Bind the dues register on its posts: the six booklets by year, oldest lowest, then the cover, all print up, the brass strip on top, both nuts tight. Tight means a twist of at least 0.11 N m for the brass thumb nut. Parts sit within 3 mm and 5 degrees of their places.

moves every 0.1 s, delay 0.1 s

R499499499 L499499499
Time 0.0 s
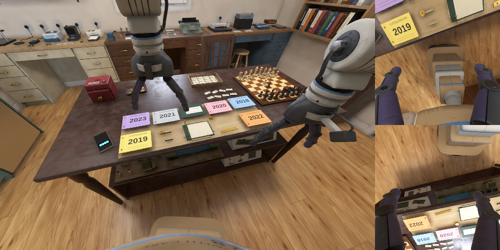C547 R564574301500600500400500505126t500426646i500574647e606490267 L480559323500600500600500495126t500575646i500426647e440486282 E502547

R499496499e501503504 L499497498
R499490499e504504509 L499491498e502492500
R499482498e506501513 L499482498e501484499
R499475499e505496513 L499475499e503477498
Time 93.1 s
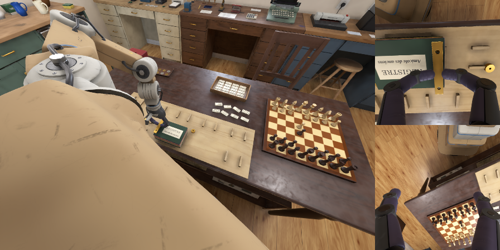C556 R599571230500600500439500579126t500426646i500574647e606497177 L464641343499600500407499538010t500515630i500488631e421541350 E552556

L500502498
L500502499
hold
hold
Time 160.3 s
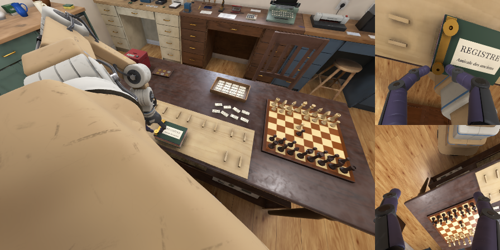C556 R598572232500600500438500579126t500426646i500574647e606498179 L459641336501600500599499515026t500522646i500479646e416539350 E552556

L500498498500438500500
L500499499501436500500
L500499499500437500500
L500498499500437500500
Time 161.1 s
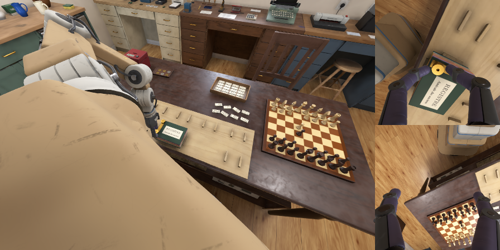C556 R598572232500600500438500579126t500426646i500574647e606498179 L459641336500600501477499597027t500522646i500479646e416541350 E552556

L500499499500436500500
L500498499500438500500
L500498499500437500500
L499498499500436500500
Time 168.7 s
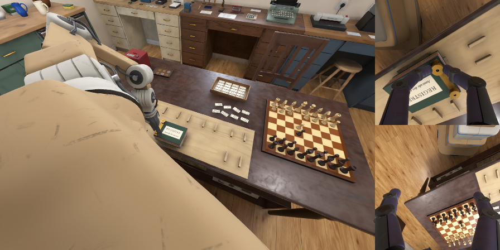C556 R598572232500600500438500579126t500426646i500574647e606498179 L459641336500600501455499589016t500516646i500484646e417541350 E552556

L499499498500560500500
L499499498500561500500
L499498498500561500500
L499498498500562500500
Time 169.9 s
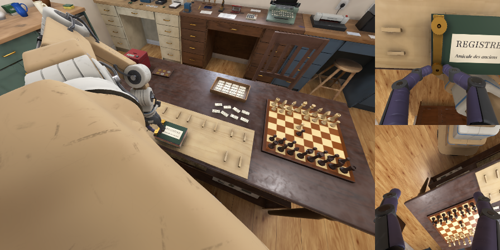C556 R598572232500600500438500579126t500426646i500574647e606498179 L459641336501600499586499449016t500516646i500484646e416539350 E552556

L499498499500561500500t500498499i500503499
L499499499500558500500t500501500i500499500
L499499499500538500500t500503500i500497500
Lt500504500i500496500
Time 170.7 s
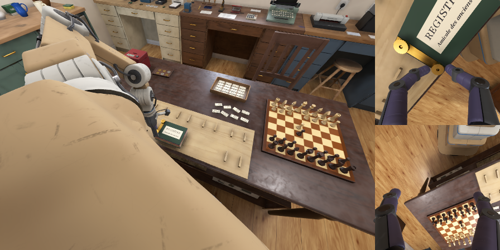C556 R598572232500600500438500579126t500426646i500574647e606498179 L459641336501600499527498404027t500522647i500479647e416539350 E552556

L499498499500477500500
L499497499501456500500
L499497498501444501500
L500498498500441500500
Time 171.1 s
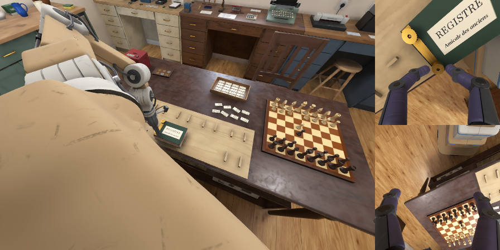C556 R598572232500600500438500579126t500426646i500574647e606498179 L459641336501600500562499422027t500522647i500479647e416538350 E552556

L500499498500440500500
L499499499500440500500
L500498499500441500500
L499498499500442500500
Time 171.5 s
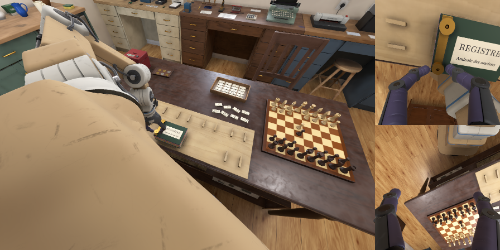C556 R598572232500600500438500579126t500426646i500574647e606498179 L459641336501600500600499504027t500522647i500479647e416539350 E552556

L500499498500441500500
L500499498500442500500
L500498498500442500500
L499498499500442500500
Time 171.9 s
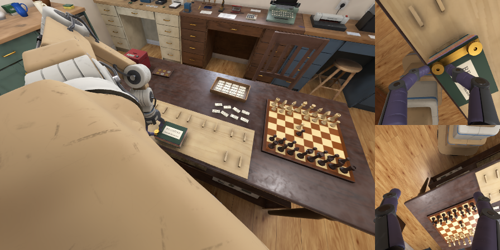C556 R598572232500600500438500579126t500426646i500574647e606498179 L459641336501600501572499570027t500522647i500479647e416539350 E552556

L500499499500442501500
L500499499500442501500
L500499499500442500500
L499499498500441500500
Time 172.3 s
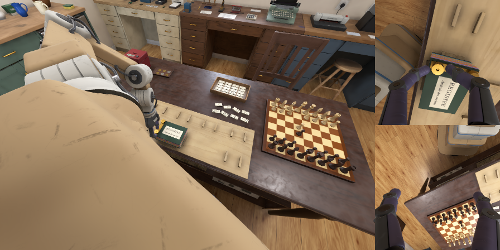C556 R598572232500600500438500579126t500426646i500574647e606498179 L459641336500600501488499599027t500522647i500479647e416541350 E552556

L499499499500441500500
L500498499500441500500
L500499499500442500500
L500500499500442500500
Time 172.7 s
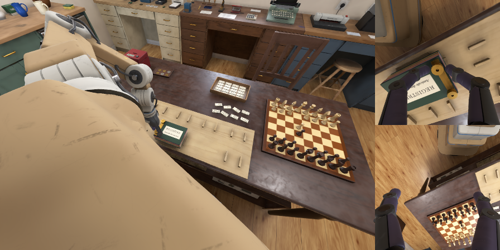C556 R598572232500600500438500579126t500426646i500574647e606498179 L459641336499600500419499559027t500522647i500479647e417541350 E552556

L500500499500441500500
L500499499500444500500t500494500i500505500
L500499499500463500500
Lt500494500i500505500
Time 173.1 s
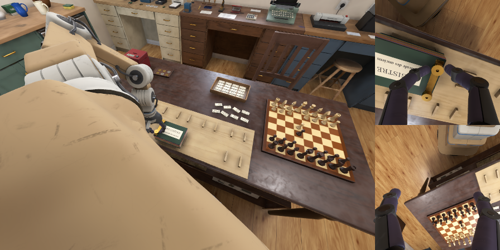C556 R598572232500600500438500579126t500426646i500574647e606498179 L459641336499600499400499494022t500519647i500481647e417542350 E552556

Li500506500
Lt500497499i500502499
Lt500490496i500513495
Lt500482491i500524488
Lt500477488i500531483
L500498499500504500500t500478489i500530484
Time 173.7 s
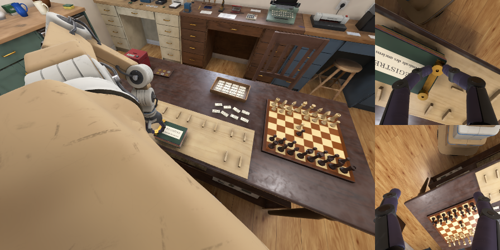C556 R598572232500600500438500579126t500426646i500574647e606498179 L459641336499600499401499489014t500515646i500484646e417542350 E552556

L500498499500524500500i500530484
L500498499501545500500
L500498499501558500500
L500498498500562500500
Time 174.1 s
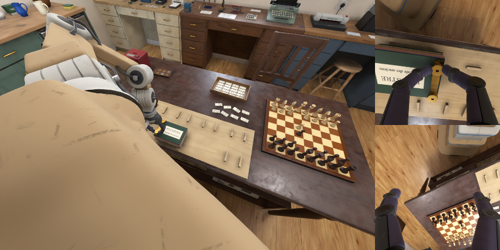C556 R598572232500600500438500579126t500426646i500574647e606498179 L459642336499600500408499540014t500515646i500485646e417542350 E552556

L499498498500562500500
L499498498500562500500
L499498498500562500500
L499498498500562500500
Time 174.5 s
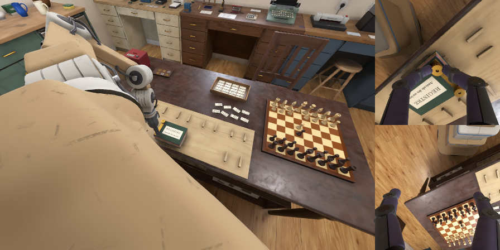C556 R598572232500600500438500579126t500426646i500574647e606498179 L459642336500600501471499596014t500515646i500485646e417542350 E552556

L499498498500561500500
L499498498500561500500
L499498498500562500500
L499498498500562500500
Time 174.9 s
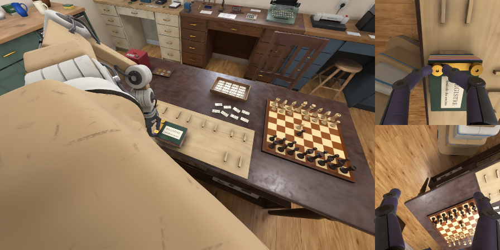C556 R601571233500600500439500579126t500426646i500574647e609496180 L462640337500600501544499590014t500515646i500485646e420539350 E552556

L499498498500562500500
L499498498500560500500
L498499498500548500500
L498500498500533500500
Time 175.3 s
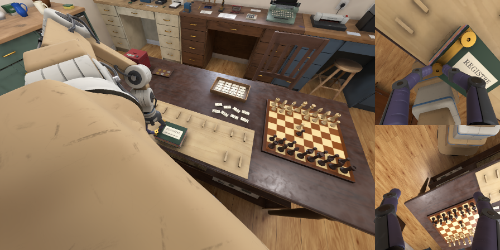C556 R601571233500600500439500579126t500426646i500574647e608496180 L462640337501600500596499527014t500515646i500484646e420539350 E552556

L498500498500524500500
L498500498500522500500
L498499498500520500500
L498499498500517500500
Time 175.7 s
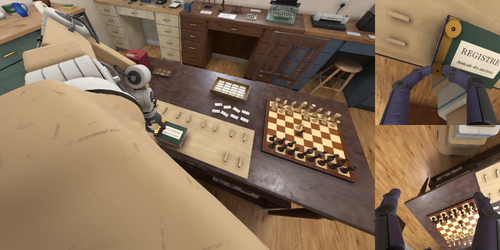C556 R598572232500600500438500579126t500426646i500574647e605498179 L459642336501600500600499491014t500515646i500485646e416540350 E552556

L498499498500510500500
L498500498500504500500
hold
hold
L498499499500510501500
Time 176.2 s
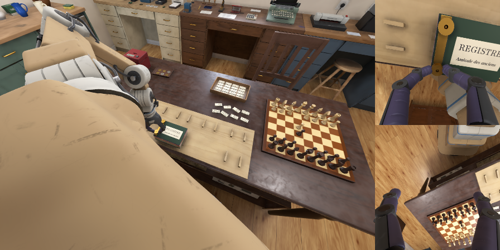C556 R598572232500600500438500579126t500426646i500574647e605498179 L459642336502600500598498482014t500516646i500484646e416539350 E552556

L498499499500518501500
L498500498500522500500
L498499496500522500500
L497499496500520500500
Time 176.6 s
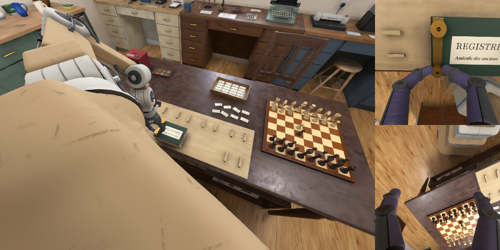C556 R601571233500600500439500579126t500426646i500574647e608496180 L463640337502600500592499460013t500515645i500486645e419538350 E552556

L497499496500517500500
L497500496500510501500
hold
hold
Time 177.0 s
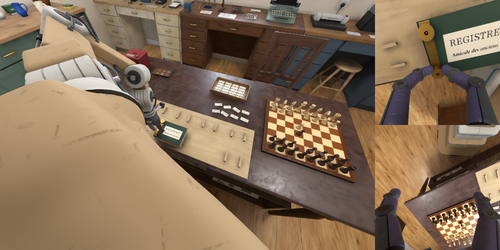C556 R601571233500600500439500579126t500426646i500574647e608496180 L463640337501600500583499444012t500515645i500486645e419538350 E552556

hold
Lt500489496i500515494
Lt500501500i500500501
Lt500502500i500498500
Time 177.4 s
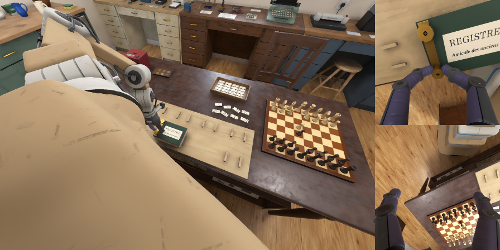C556 R601571233500600500439500579126t500426646i500574647e608496180 L463640337501600500582499443013t500515646i500485646e419538350 E552556

Lt500503500i500497500
Lt500506499i500494499
Lt500507500i500493500
hold
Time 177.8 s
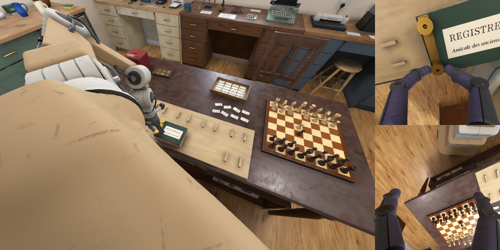C556 R598572232500600500438500579126t500426646i500574647e606498179 L459642336501600500582499443027t500523645i500479646e416540350 E552556

Lt500502501
L499493500
L499483500
L500472504500495500500t500509500i500491501
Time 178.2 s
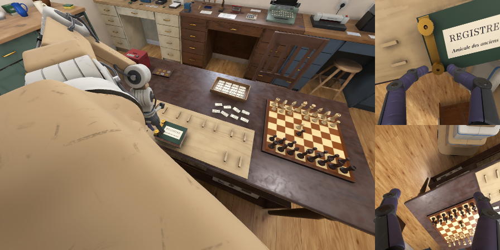C556 R598572232500600500438500579126t500426646i500574647e606498179 L459639336501600500582499443032t500525646i500476646e416537350 E552556

L500464512500487500500
L499462520500480500500e498460494
L499461525500475500500e496461490
L499466524499476500500
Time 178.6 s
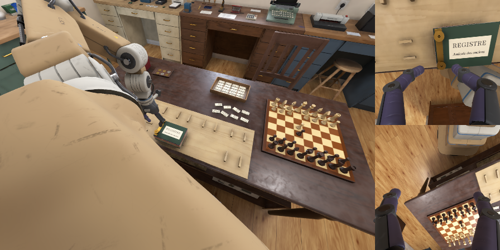C556 R598572232500600500438500579126t500426646i500574647e606498180 L459625344501600500594499466049t500534646i500468647e416522347 E552556

L500475518499482500500
L500484512500489500500
hold
hold
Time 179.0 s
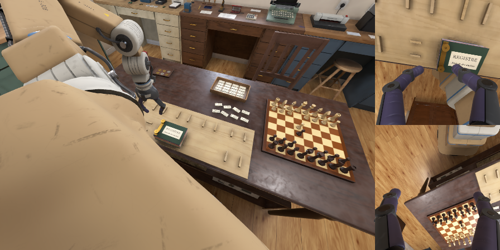C556 R598572232500600500438500579126t500426646i500574647e606497179 L459618349501600500599499483049t500534646i500468647e415516345 E552556

hold
hold
hold
hold
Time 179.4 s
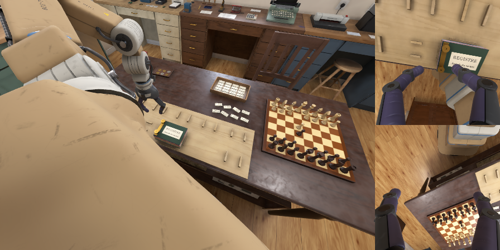C556 R598572232500600500438500579126t500426646i500574647e606497179 L459618349501600500599499483050t500534646i500468647e415515345 E552556

hold
hold
hold
hold
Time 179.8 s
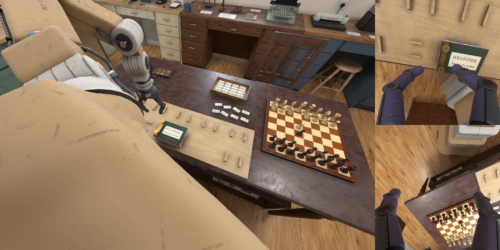C556 R598572232500600500438500579126t500426646i500574647e606497179 L459618349501600500599499483050t500534646i500468647e415515345 E552556

done
